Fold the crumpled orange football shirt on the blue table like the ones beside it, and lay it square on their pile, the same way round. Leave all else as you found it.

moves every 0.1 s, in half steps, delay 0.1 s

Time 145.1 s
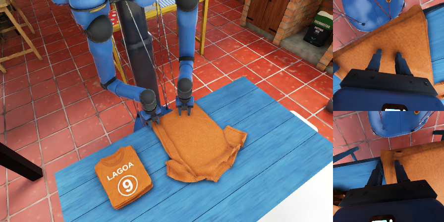C552 R466723401500600500586500551036e404682449 L510723418500600500600500494040e517685495

R496502498
R496502498
R495502496
R492502496
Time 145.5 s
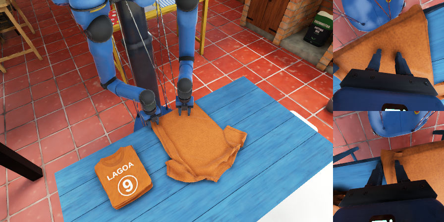C552 R465724400500600500586499551036e404682449 L510724418500600500600500494040e517685495

R492500496 L500502500
R491500494
R490502492
R490502492
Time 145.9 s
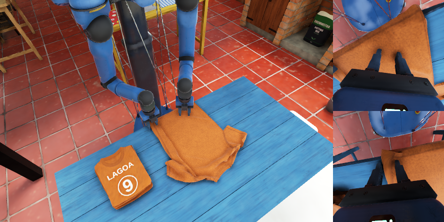C552 R463724399500600501586499551036e404681451 L510724418500600500600500494040e517685495

R490502492 L500502500
R488502493
R487500492
R486502490498500501500 L500502500
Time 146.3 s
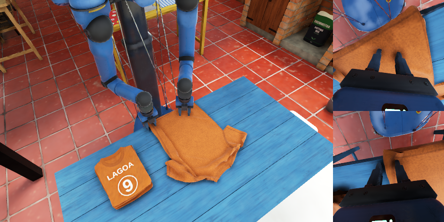C552 R461724398501600501586499551037e405681452 L510724418500600500600500494040e517685495

R486502490
R487502492
R486502490
R484502491
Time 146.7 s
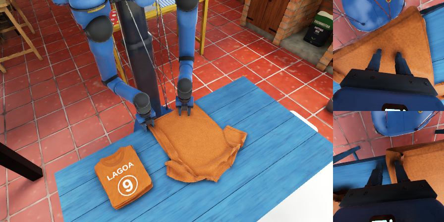C552 R459724396501600500586499551037e405681454 L510724418500600500600500494040e517685495

R488502493
hold
hold
hold
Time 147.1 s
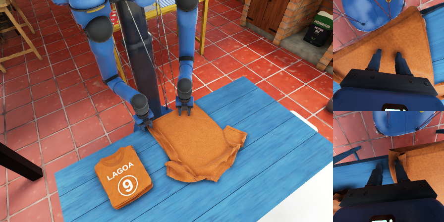C552 R456724395500600500586500551036e406681455 L510724418500600500600500494040e517685495

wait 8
R499502498
hold
hold
hold
R500502500500500500494
hold
hold
hold
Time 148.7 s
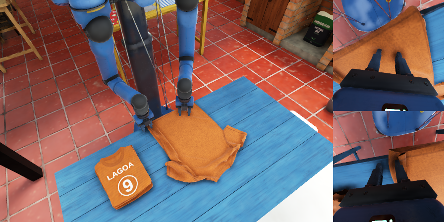C552 R456724395501600500586499551035e406681455 L510724418500600500600500494040e517685495

R500502500
hold
R500502500498500501494
R503502501
R504502502500500500493
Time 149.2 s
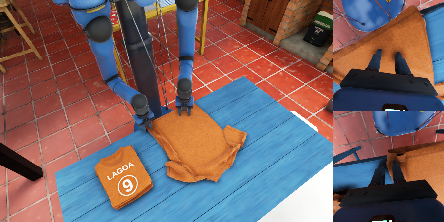C552 R457724395501600500586500551025e406681455 L510724418500600500600500494040e517685495

R504502502
R504502502501500502492
R507502503
R507502503500500500497
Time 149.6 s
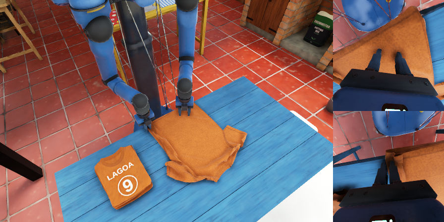C552 R458724395500600500586500551010e406681454 L510724418500600500600500494040e517685495

R505502504
R504502502500500500495
hold
R501502502
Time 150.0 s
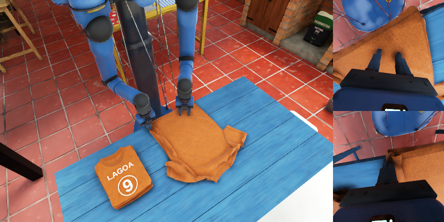C552 R459724396500600500586500551003e405681453 L510724418500600500600500494040e517685495

hold
R501504502
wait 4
R500500500 L501492502500498500500
R497496499 L501482504500494500500
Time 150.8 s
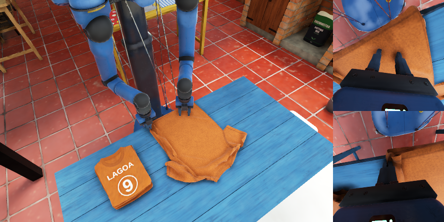C552 R459724396500600500586500551003e405681453 L510724418500600500600500494040e517685495

R497494499 L503480505500494500500
R497494499 L505482507500494500500
R497494499 L506484508500492500500
R499494498 L507488510500492500500
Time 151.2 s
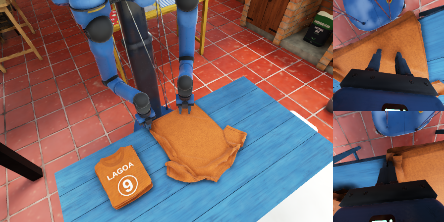C552 R458723396500600500586500551003e405681453 L511720419500600500600500498040e517685495

R499496498 L509494513500486500500
L512498518500480500500
R498498501 L519498524500478500500
L524498527500478500497
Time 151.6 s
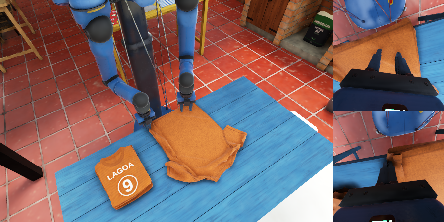C552 R458722396500600500586500551003e406681453 L513719422500600500600500509040e517685498

L524498532502478499500
L527498532502478499500
L528500534500478500500
L528500534500478500500
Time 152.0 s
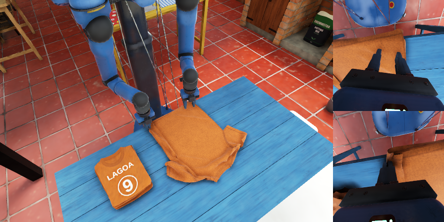C552 R458722396500600500586500551003e406681454 L518718429500600500597500526040e516684504

L526500531500476500500
L522498526499476498500
L515500519501478497500
L511500512502480499500
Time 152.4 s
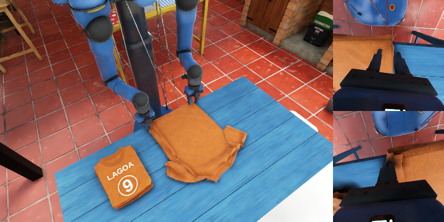C552 R458722396500600500586500551003e406681454 L524718436500600500590501543037e513683511

L507502507500488500500
L504506502500496500500
L501512502
L501516502
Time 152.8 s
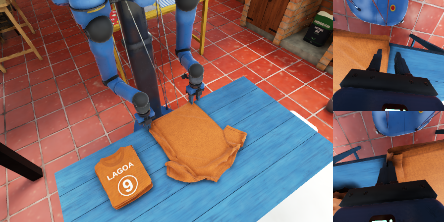C552 R458722396500600500586500551003e406681454 L526719437500600500586500552037e512682513

L501518502
L500518500
L500512500
hold
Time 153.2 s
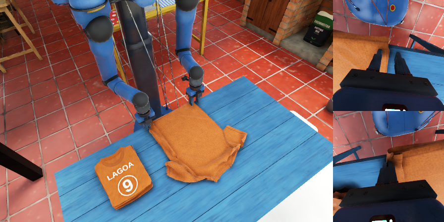C552 R458722396500600500586500551003e406681454 L526723438500600500586500552037e512682514

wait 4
L502498499
hold
hold
hold
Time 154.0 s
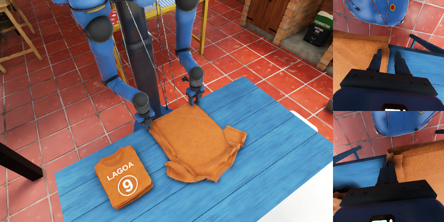C552 R458722396500600500586500551003e406681454 L526723437500600500586500552037e512682514

hold
L500502500
L500504500
hold
L500502500
L500504500
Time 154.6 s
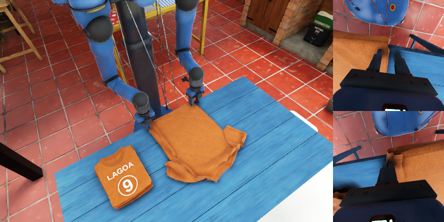C552 R458722396500600500586500551003e406681454 L526723437500600500586500552037e512682514

hold
L500502500
L500502500
hold
